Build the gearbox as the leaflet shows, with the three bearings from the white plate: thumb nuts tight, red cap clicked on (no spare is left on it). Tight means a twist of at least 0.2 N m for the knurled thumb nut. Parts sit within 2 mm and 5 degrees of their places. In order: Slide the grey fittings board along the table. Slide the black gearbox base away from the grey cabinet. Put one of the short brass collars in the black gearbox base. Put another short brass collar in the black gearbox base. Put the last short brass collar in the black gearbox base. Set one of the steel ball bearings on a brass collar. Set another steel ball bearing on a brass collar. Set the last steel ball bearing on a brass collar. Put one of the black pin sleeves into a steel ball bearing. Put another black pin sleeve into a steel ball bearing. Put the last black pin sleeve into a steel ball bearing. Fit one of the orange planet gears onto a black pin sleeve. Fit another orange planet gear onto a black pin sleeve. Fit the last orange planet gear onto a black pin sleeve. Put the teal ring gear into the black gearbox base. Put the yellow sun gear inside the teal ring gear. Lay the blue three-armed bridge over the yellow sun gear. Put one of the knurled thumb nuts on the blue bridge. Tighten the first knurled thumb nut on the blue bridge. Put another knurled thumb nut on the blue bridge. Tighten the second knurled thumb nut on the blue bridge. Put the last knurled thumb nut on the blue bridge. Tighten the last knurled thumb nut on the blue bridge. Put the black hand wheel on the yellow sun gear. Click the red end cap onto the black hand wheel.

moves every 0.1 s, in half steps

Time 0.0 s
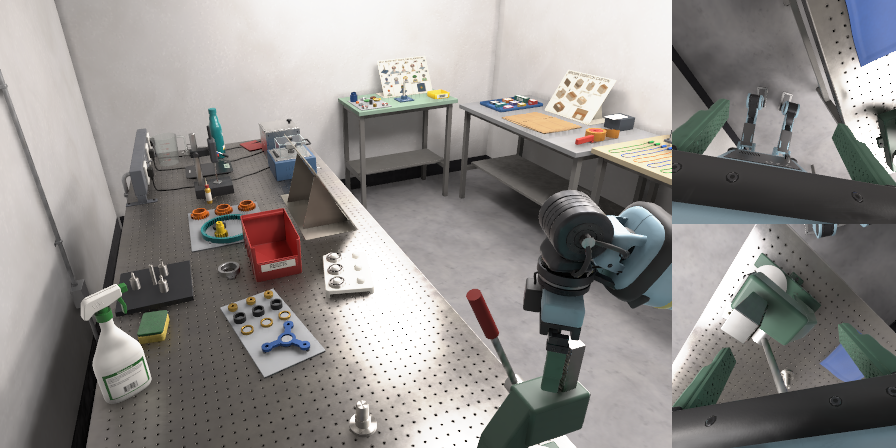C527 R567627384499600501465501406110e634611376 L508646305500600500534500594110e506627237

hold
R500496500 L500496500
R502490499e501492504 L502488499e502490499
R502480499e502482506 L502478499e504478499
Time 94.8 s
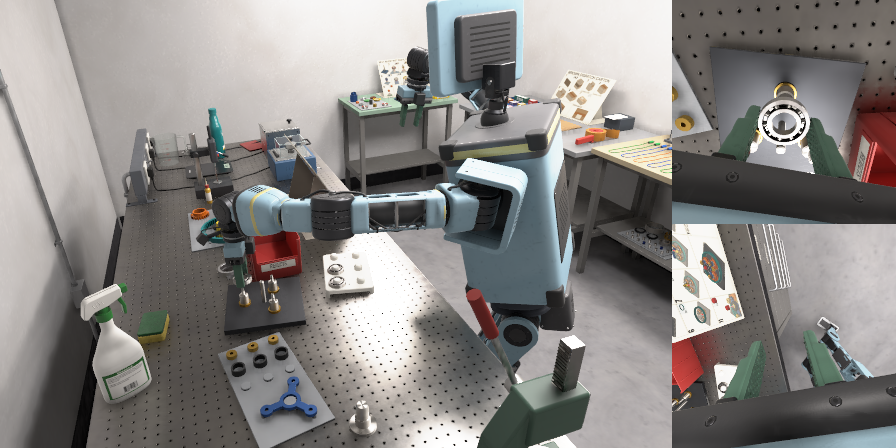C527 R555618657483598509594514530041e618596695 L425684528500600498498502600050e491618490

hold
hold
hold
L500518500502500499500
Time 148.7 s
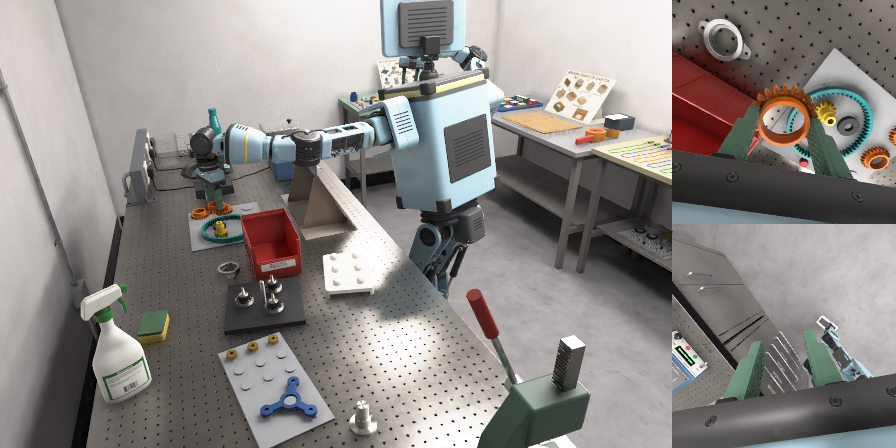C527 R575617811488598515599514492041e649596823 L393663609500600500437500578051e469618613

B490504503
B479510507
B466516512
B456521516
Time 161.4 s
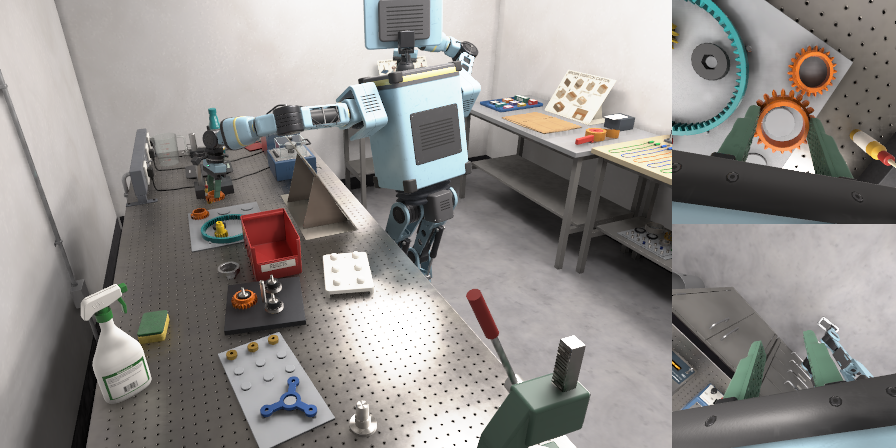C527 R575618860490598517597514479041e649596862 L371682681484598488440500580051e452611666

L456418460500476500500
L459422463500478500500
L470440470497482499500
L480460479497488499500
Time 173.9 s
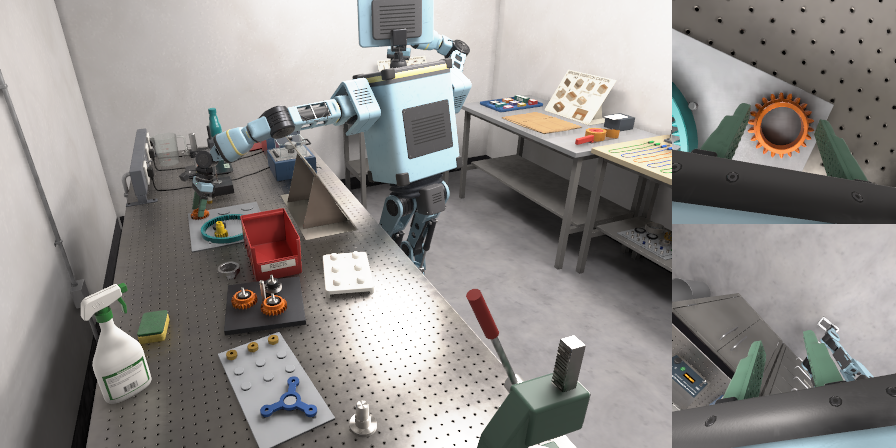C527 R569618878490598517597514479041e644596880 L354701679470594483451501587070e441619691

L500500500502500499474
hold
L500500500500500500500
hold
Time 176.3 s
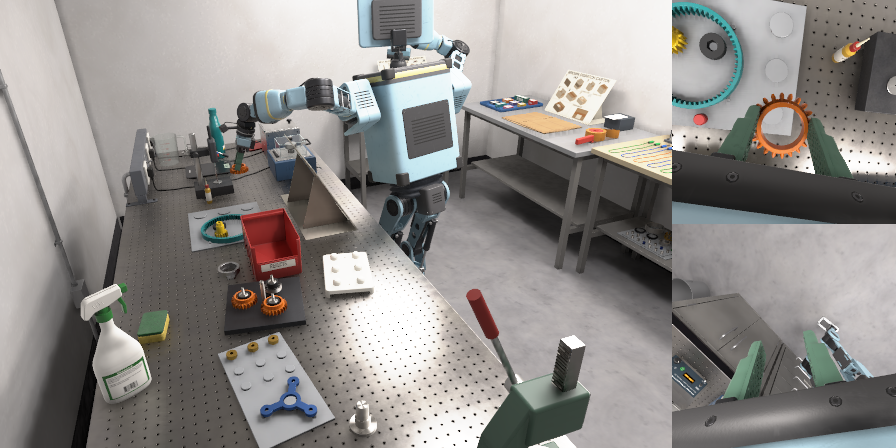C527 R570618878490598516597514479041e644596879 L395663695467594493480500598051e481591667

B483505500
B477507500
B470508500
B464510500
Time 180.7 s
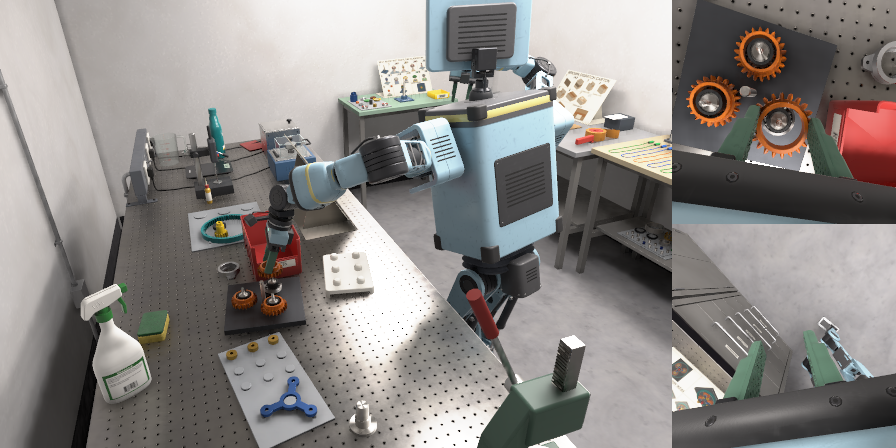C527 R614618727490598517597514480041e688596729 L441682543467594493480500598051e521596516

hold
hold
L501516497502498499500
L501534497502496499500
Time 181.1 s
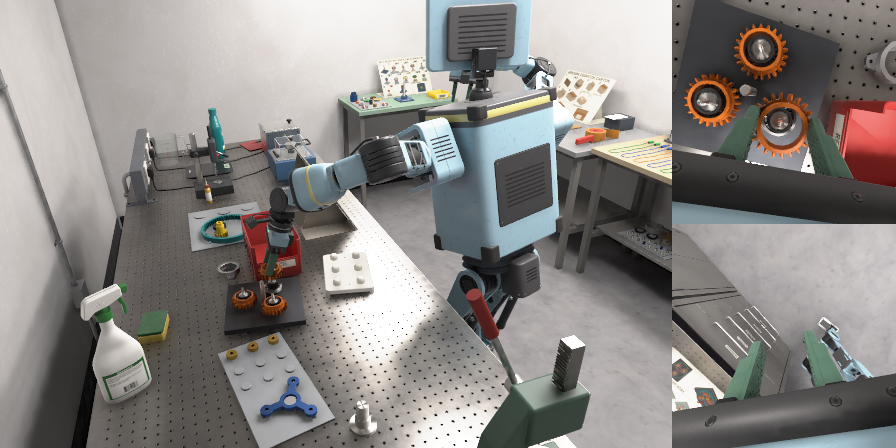C527 R614618728490598517597514480041e688596729 L441685543467594494479499598051e520596516

L499538498
L500532500
L500530500
L502530499
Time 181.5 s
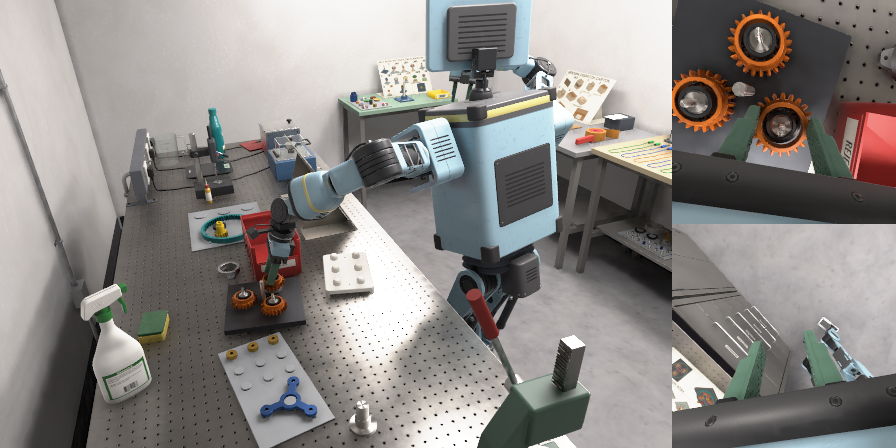C527 R614618728490598517597514480041e688596729 L441692543467594494478499598051e517598517

L502528499
L500526500
L500516500
L500512500
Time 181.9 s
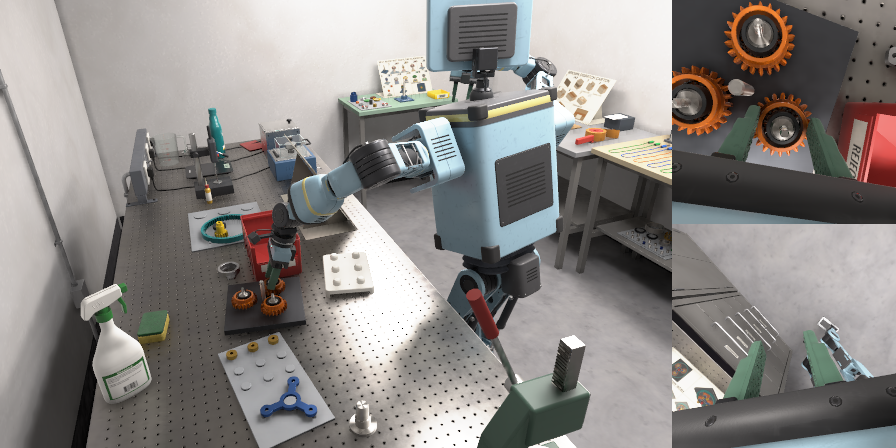C527 R614618728489598516597514480041e688596729 L441695543466594493478499598051e515599517

hold
hold
L497502499500500500500
hold
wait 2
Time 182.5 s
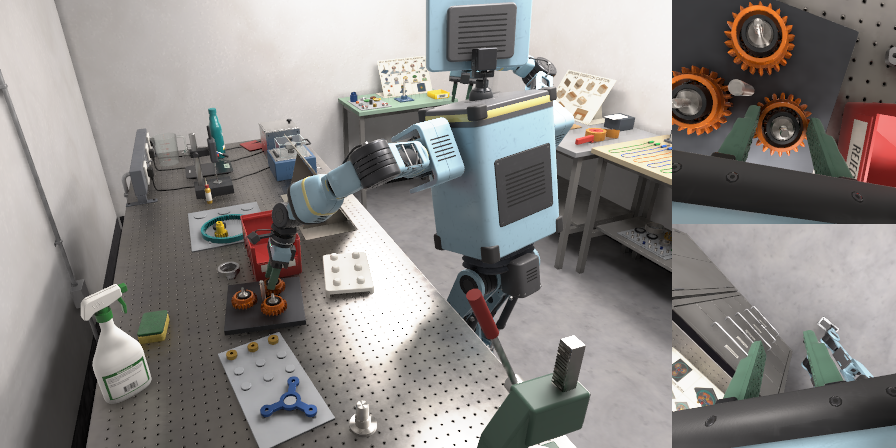C527 R614618728490598517597514480041e688596729 L441695543467594493478499598051e516599517

L500500500
hold
hold
hold
L500500500500500500510
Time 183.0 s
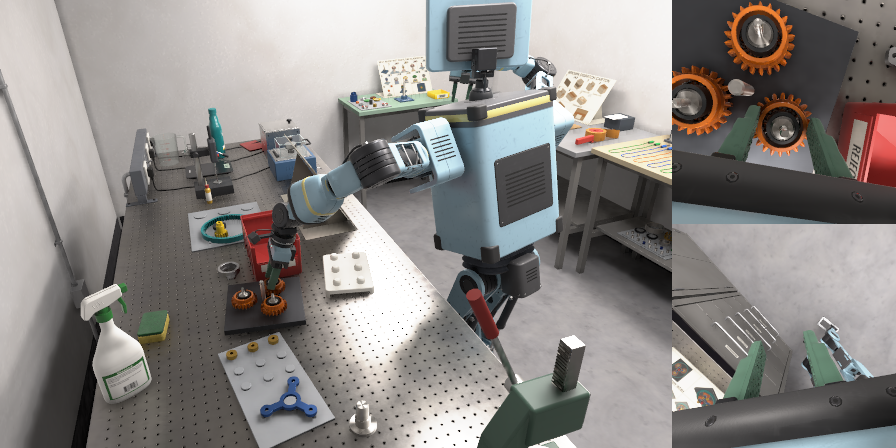C527 R614618727490598517597514480041e688596729 L441695543466594493478499598051e516599517

L500500500500500500509
hold
L500488500
L500466500499500498500
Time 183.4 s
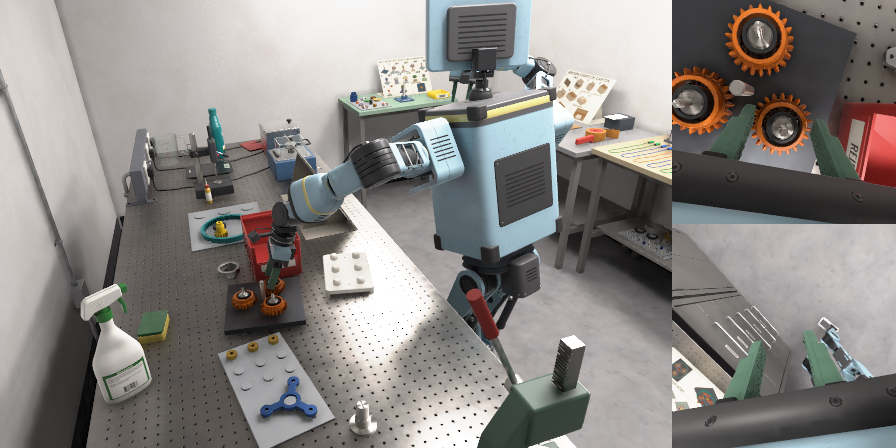C527 R613618727490598517597514480041e688596729 L441693543467594493478499598060e516599517

L499438504501498497500
L498414511501496497482e524476496
L493406528501488497500e511478502
L488414549502480493500e486482515
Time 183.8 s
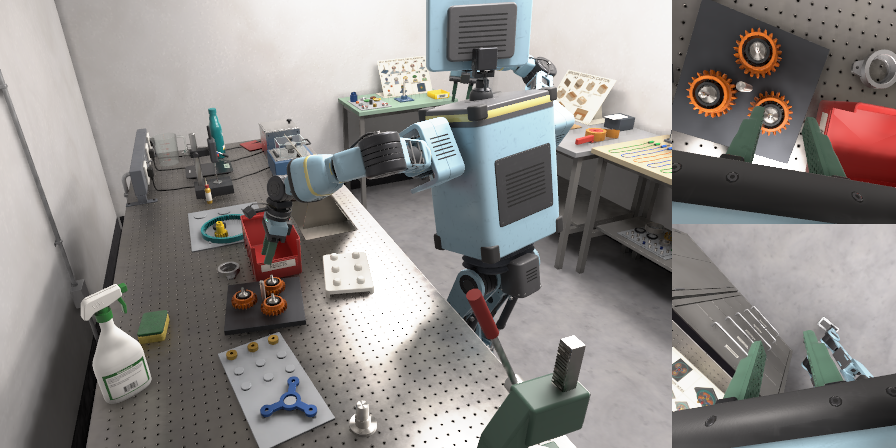C527 R614618727490598517597514480041e688596729 L440675547469595492472499596042e520594517

L480436569503474490500e457492528
L475458585503470490500e438504535
L472478595504470492500e425516541
L471496599504472492500e419530548
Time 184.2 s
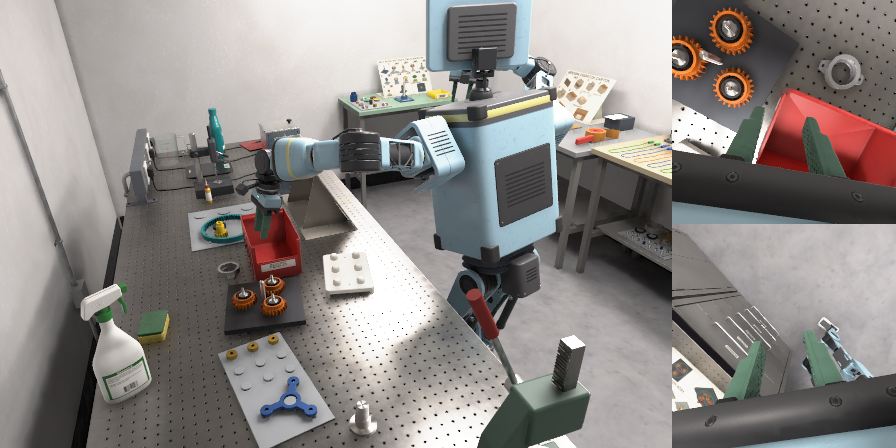C527 R614618727490598517597514480041e688596729 L435666566478597489451499587042e508594524

L471500599504474492500e421542551
L471498599504474494500e424554555
L471498599506472494500
L470498600506472494500
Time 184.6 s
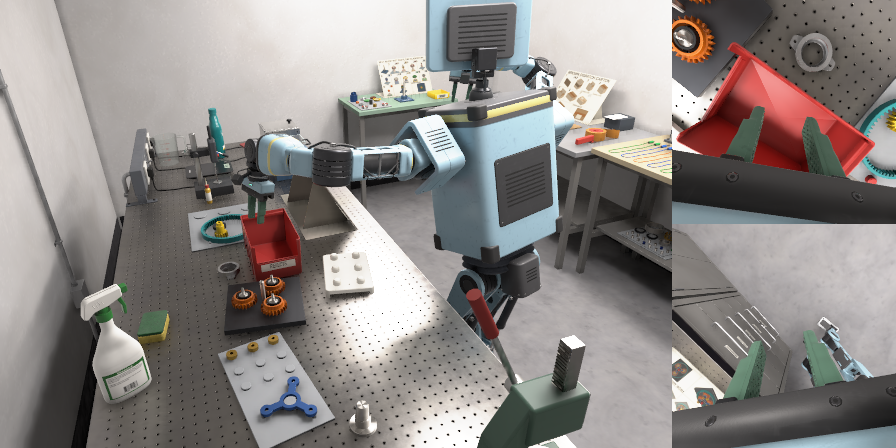C527 R614618727490598517597514480041e688596729 L428666588486598488434500575042e490606536

L470502602506474494500
L470506602504474494500
L470508600505474496500
L470510602507474495500
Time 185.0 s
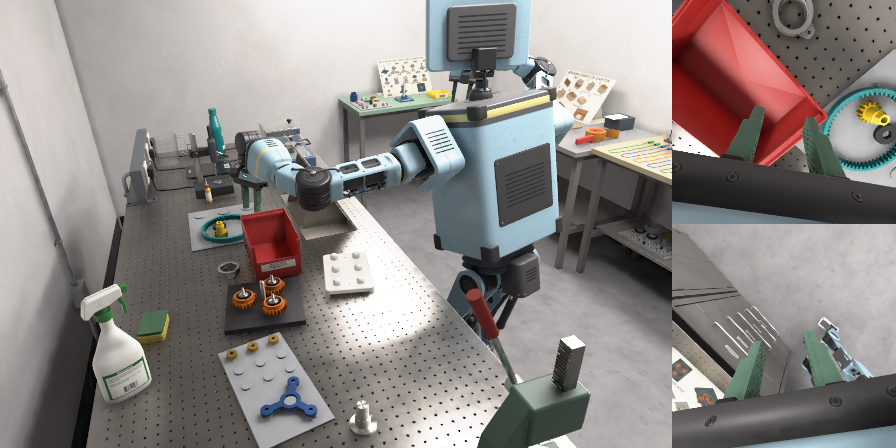C527 R613618727490598517597514480041e688596729 L421667610493599490420500561042e477629557

L470510602507472495500
L472512601505472496500
L473532592506474498500
L478560576508472499500
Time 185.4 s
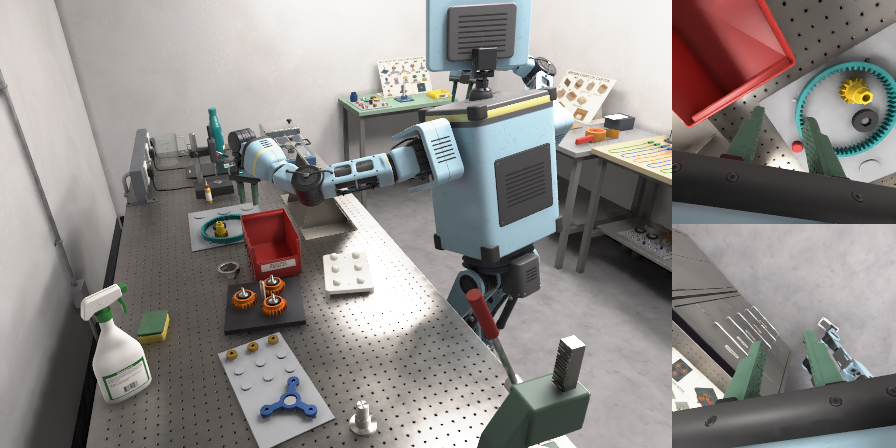C527 R614618728490598517597514480041e688596729 L416673631499600494409501542042e472638583

L481580560508472499500
L481588549506474500500
L484578540506480500500
L490560525504486501500
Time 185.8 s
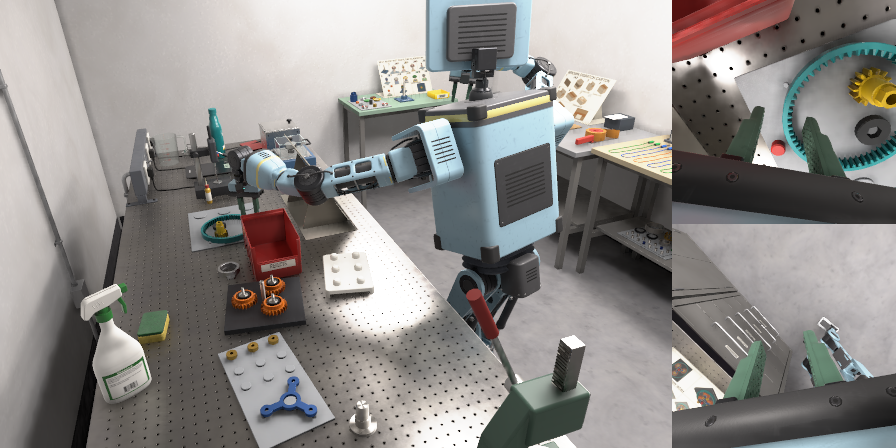C527 R614618728490598517597514480041e688596729 L413690641501600499403501525042e474643595

L493536511
hold
L497502499501500502500
hold
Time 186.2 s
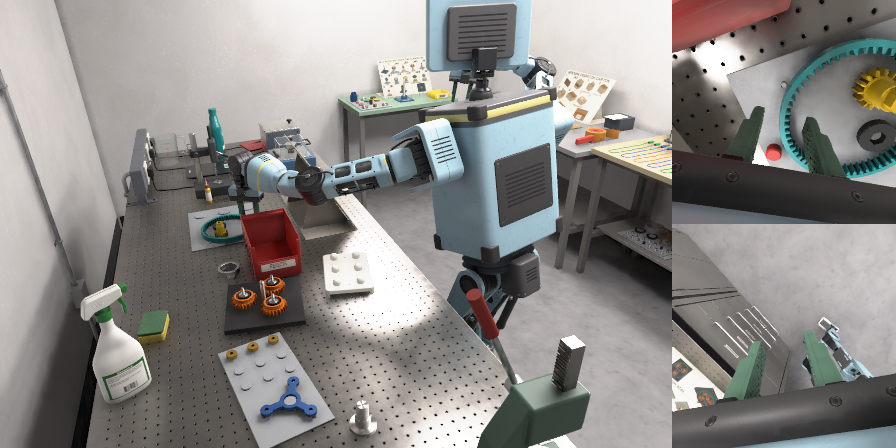C527 R614618727490598517597514480041e688596729 L412694642501600500403501524042e474644597

L498500501501500502488
L498510501
L496526499
L496536501500502500500
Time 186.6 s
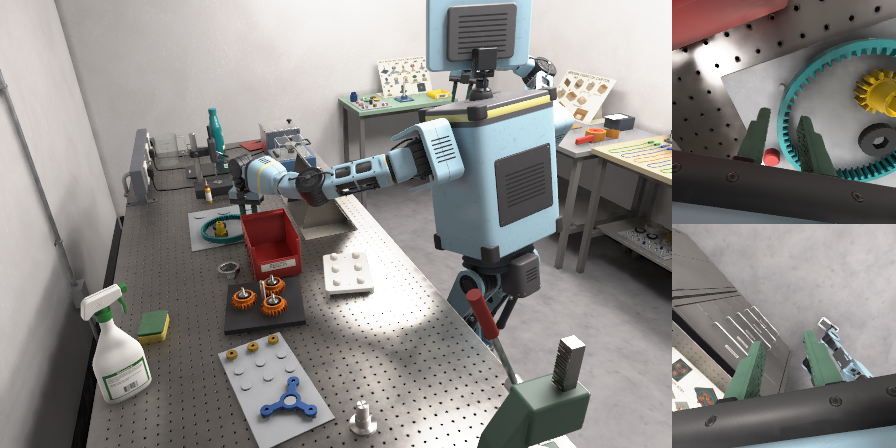C527 R614618727490598517597514480041e688596729 L412697642500600500403500524030e475645597

L496538501
L500534500
L500530500
L500520500
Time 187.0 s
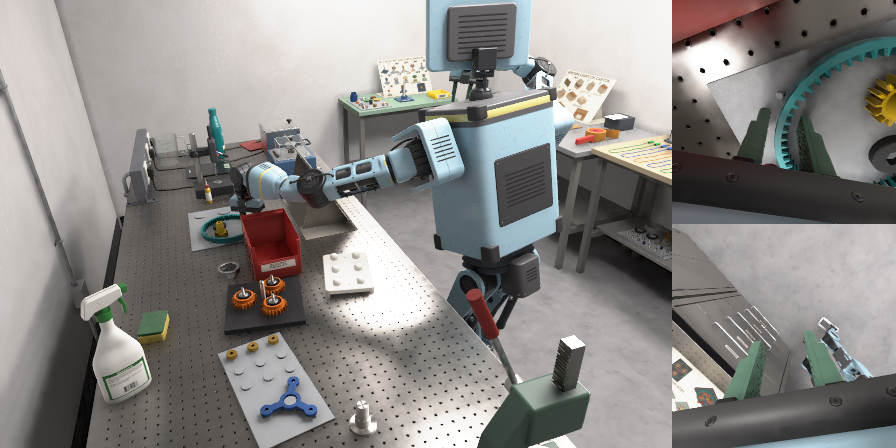C527 R614618727490598517597514480041e688596729 L411704642500600500403500524030e475647599

L500510500
hold
hold
L500500500500500500477
hold
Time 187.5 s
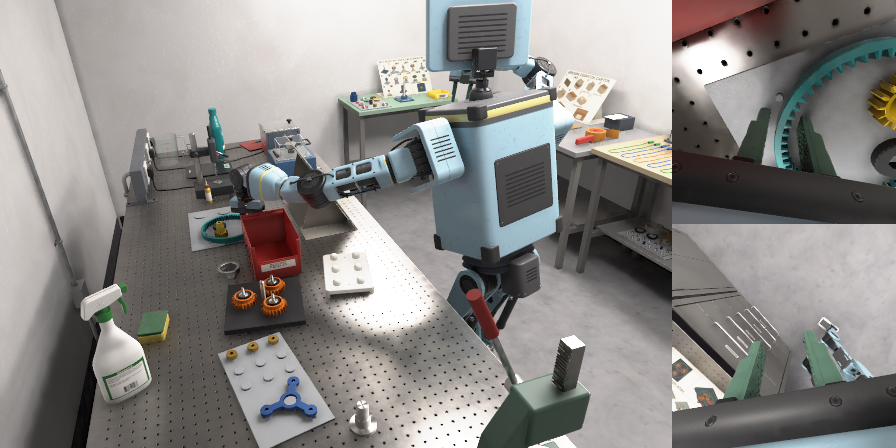C527 R614618727490598517597514480041e688596729 L411705642500600500403500524029e476648599

hold
hold
L500492500
L500470500
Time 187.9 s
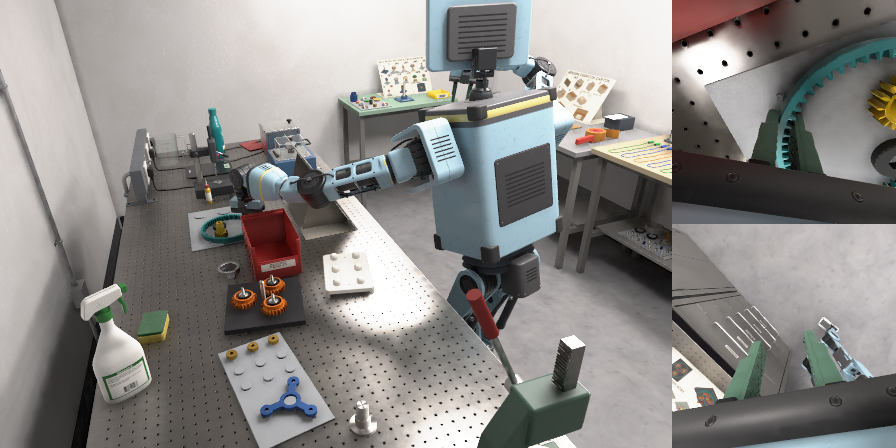C527 R614618728490598517597514480041e688596729 L412705642500600500403500524013e476647599

L500442500
L502416495
L506402487500498500500
L510398473500496500500
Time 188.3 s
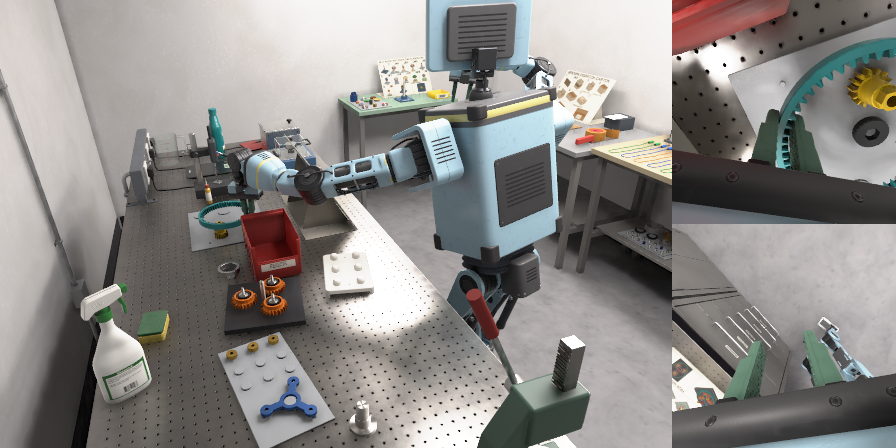C527 R614618728490598517597514480041e688596729 L412688641500600500403500524013e474642595

L516402460500494500500
L517406454500494500500
L522416448500494500500e494468441
L530448434500494500500e501468413
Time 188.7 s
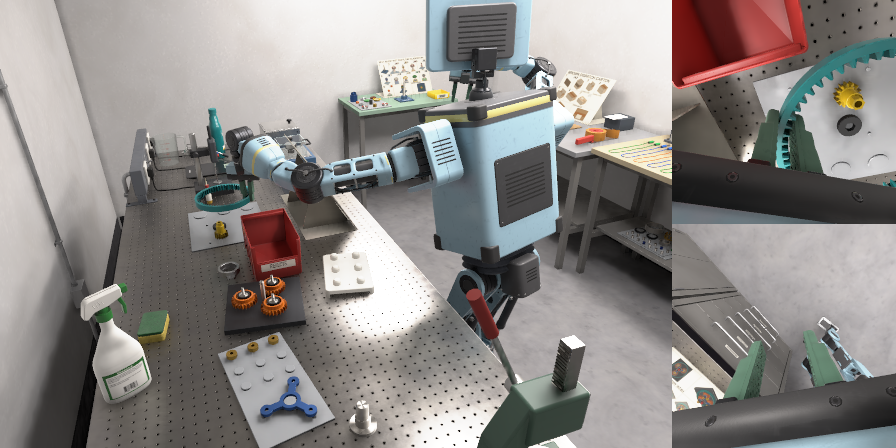C527 R614618728490598517597514480041e688596729 L416668631500600500402500519013e472636583

L536482417500494500500e511474388
L539502406501494497500e522472378
L540510403501494497500
L543502404500494500500
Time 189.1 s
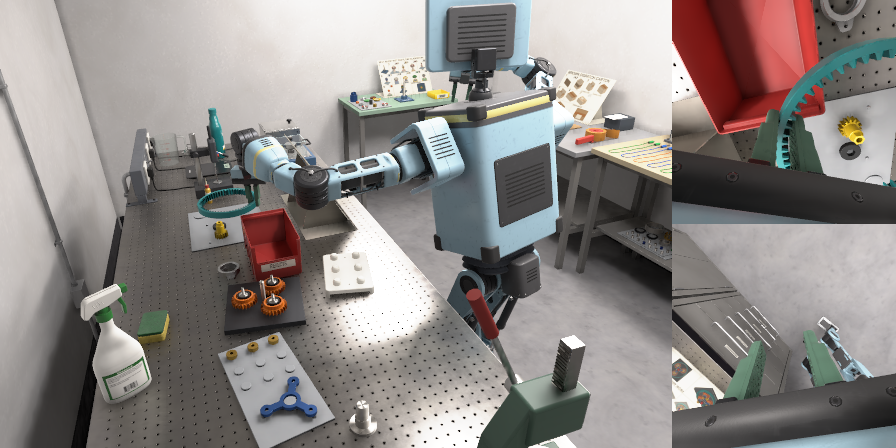C527 R613618727490598516597514480041e688596730 L425667612501600500401501515013e476628558

L543492406500494500500
L543492404500494500500
L542496402500494500500
L542498402502494499500
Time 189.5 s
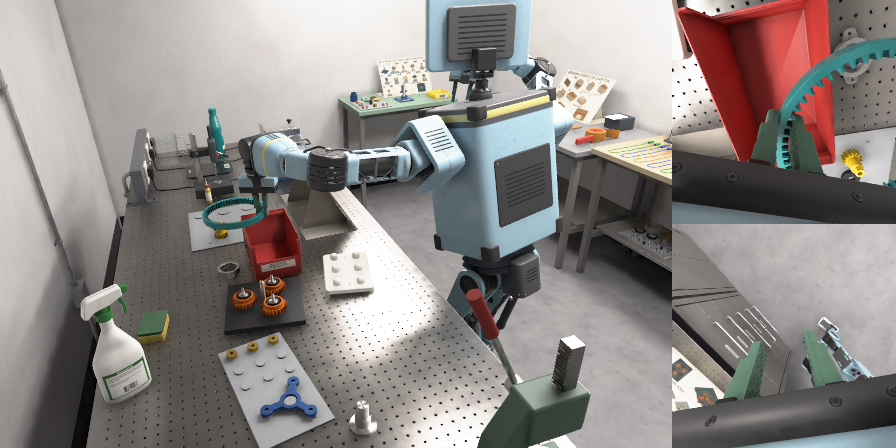C527 R614618727490598517597514480041e688596730 L434666591501600499401501511013e489607538

L542500402502494499500
L542502402500494500500
L542502402498494501500
L542502402498494501500e569470456
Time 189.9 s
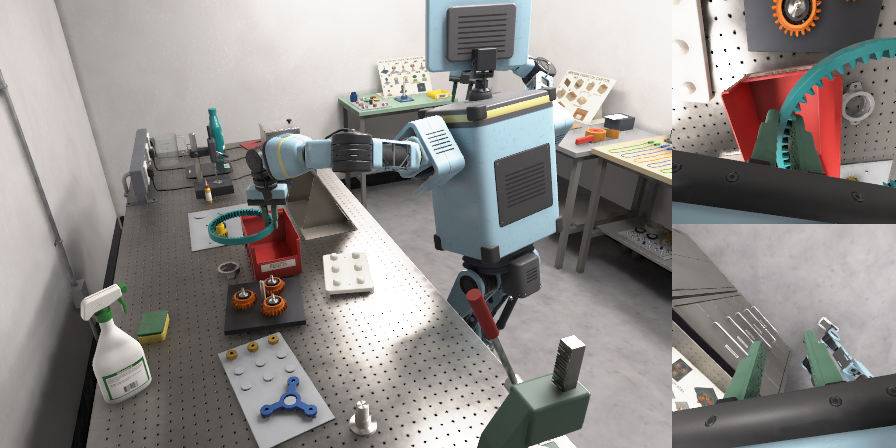C527 R614618727490598516597514480041e688596730 L444666569501600500400501506013e505594527

L540500403500494500500
L541490405500494500500
L541486407500494500500
L538504410500492500500
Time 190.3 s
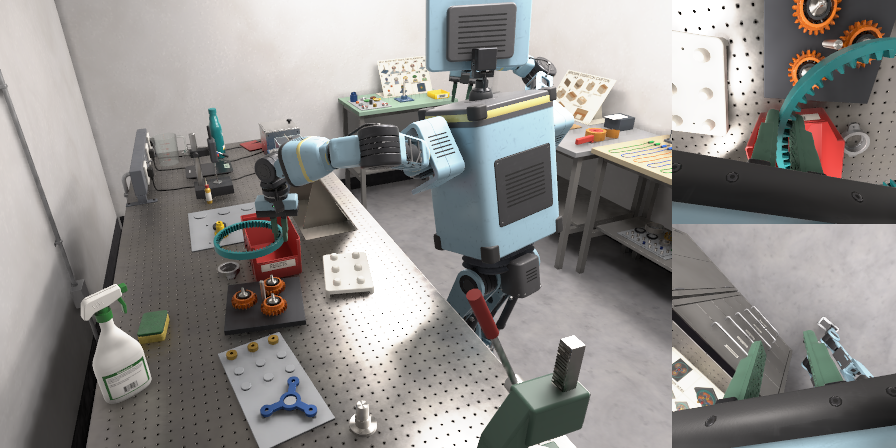C527 R613618727490598516597514480041e688596729 L453665548501600500400501502013e521589518

L536534417498492501500
L530560428498494501500e533518480
L523570445e519526483
L512564468e503522490
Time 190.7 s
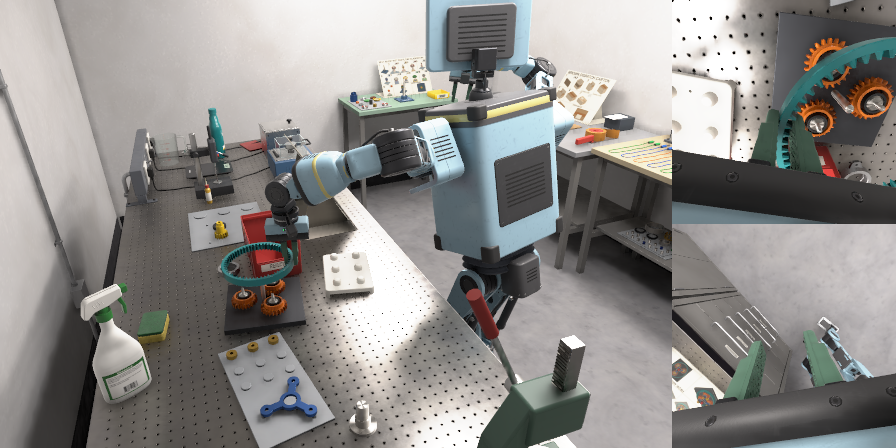C527 R614618727490598516597514480041e688596730 L460676533502600500400502497013e528592514

L504546488
L499522498
L500506500
hold
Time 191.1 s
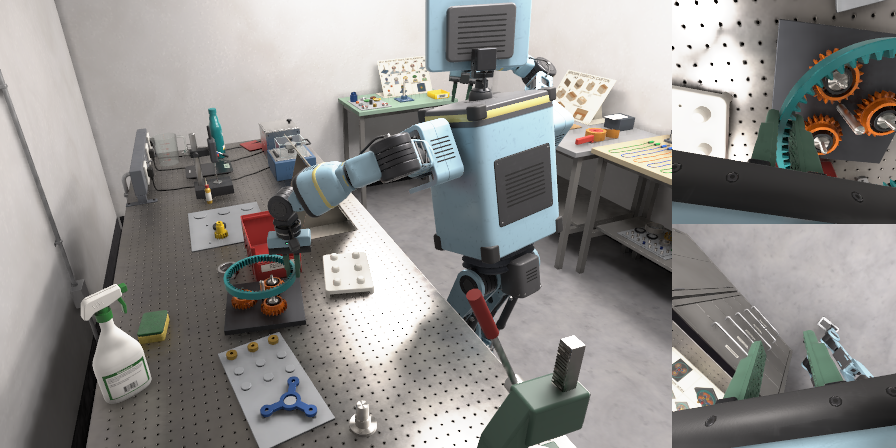C527 R614618728490598517597514480041e688596730 L461683531501600500400501497013e527594514

L500498500
hold
hold
L500512500
L500530500
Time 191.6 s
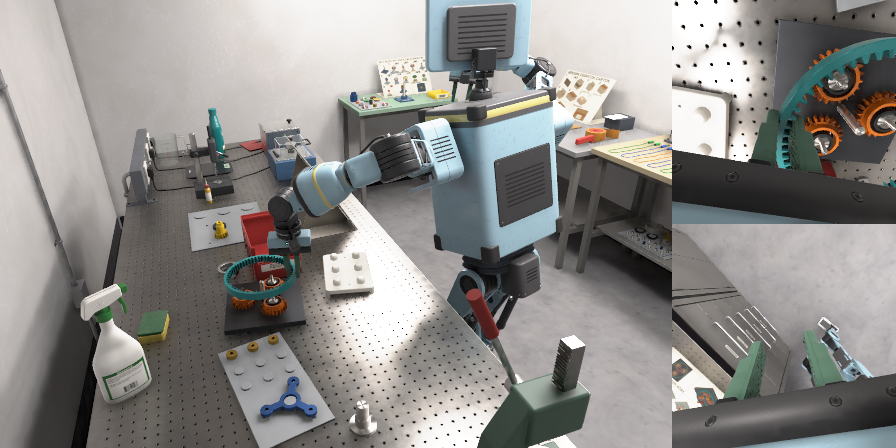C527 R614618728490598517597514480041e688596730 L461684531501600500400501497013e527595514

L500544500500498500500
L499548498
L500542500
L500528500
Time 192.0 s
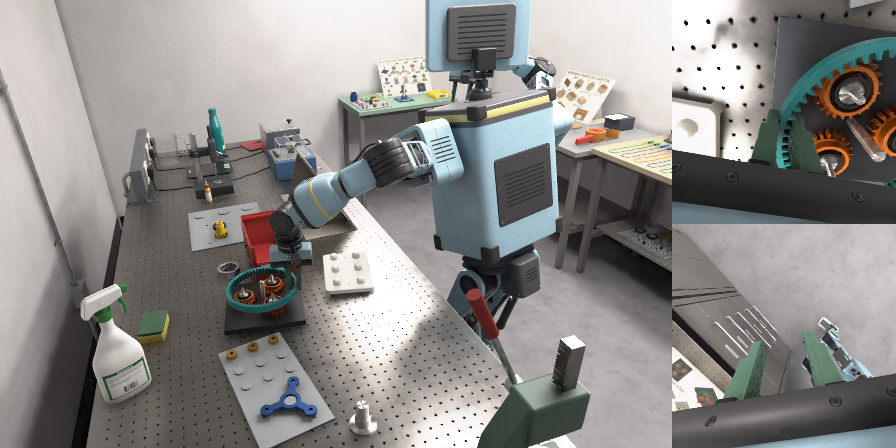C527 R613618727490598517597514480041e688596730 L461694531502600500400502496013e523598514

L500520500
L500518500
L500518500e495514498
L500518500
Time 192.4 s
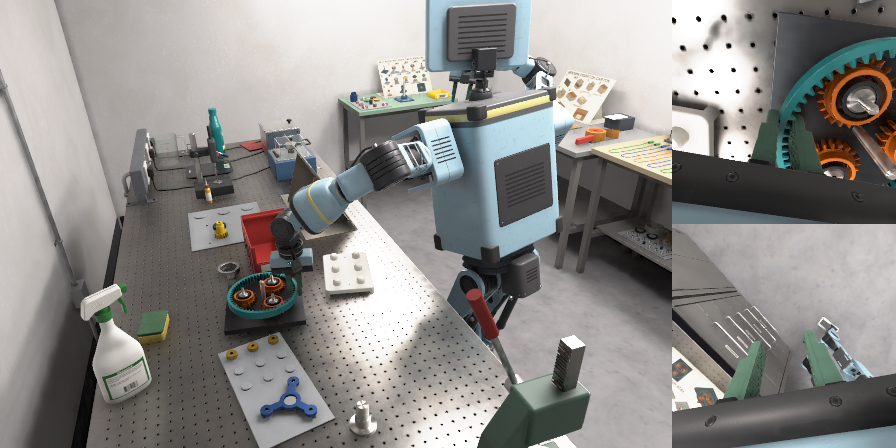C527 R614618727490598517597514480041e688596730 L461698531502600500400502496013e521600514

L500518500
L500518500
L500512500
hold
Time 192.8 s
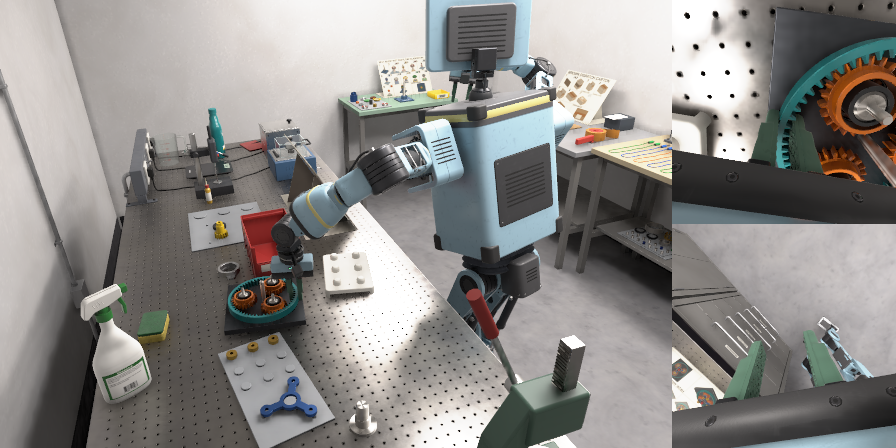C527 R614618728490598517597514480041e688596730 L461702531501600500400501496013e520601514

hold
hold
L500502500499500498510
L500502500499500498509
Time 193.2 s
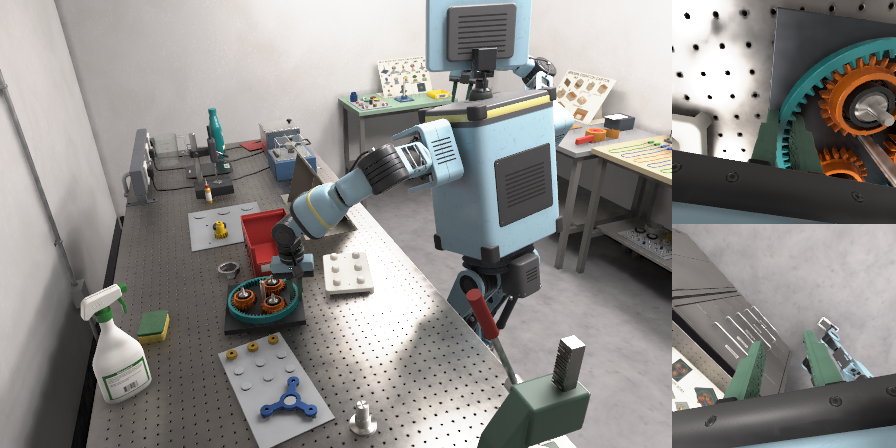C527 R614618727490598517597514480041e688596730 L461702531501600500400501497016e520602514

hold
hold
L499492503
L496468506
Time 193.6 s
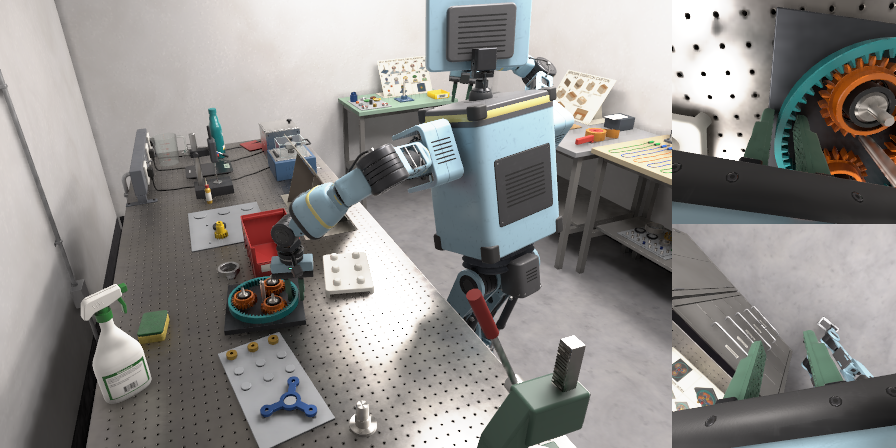C527 R614618727490598517597514480041e688596730 L461702531502600500400502497022e520601514

L492444513502496499534
L477428536506490500500
L463422558511484500500e493492505
L456422567511480502500e486496507
